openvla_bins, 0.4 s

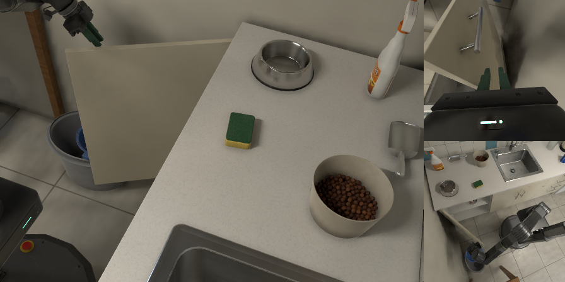R -371 -326 1479, 48 59 64, 8 -76 65, 18. Camera 1804, 7 -64 -76

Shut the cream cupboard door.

132 147 113 127 129 129 42
